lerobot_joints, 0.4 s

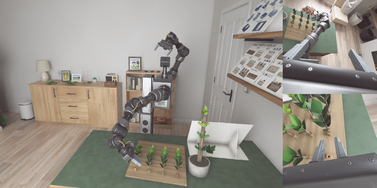R joints 86 121 -138 42 -4 80 -123, -4 -839 888, 71 16 -69, 19 -98 -3, 26. L joints 154 -6 -38 77 -59 44 159, 29 -176 1533, -32 -74 -59, -93 13 35, 110. Torso joints 693. Base. Camera 211 -1751 1627, -21 93 -29, 97 23 1
{"right_j1.pos": 85.7, "right_j2.pos": 121.5, "right_j3.pos": -137.5, "right_j4.pos": 41.8, "right_j5.pos": -4.3, "right_j6.pos": 79.9, "right_j7.pos": -123.2, "right_grip.pos": 24, "left_j1.pos": 153.8, "left_j2.pos": -6.4, "left_j3.pos": -38.0, "left_j4.pos": 77.1, "left_j5.pos": -58.7, "left_j6.pos": 43.6, "left_j7.pos": 158.6, "left_grip.pos": 100, "t1.pos": 692.8, "forward.pos": 0.0, "left.pos": 0.0, "turn_left.pos": 0.0}

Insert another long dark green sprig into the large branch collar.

{"right_j1.pos": 86.8, "right_j2.pos": 121.8, "right_j3.pos": -138.1, "right_j4.pos": 47.4, "right_j5.pos": -3.4, "right_j6.pos": 74.1, "right_j7.pos": -124.3, "right_grip.pos": 24, "left_j1.pos": 153.8, "left_j2.pos": -6.4, "left_j3.pos": -38.0, "left_j4.pos": 77.2, "left_j5.pos": -58.7, "left_j6.pos": 43.5, "left_j7.pos": 158.6, "left_grip.pos": 100, "t1.pos": 692.8, "forward.pos": 0.0, "left.pos": 0.0, "turn_left.pos": 0.0}
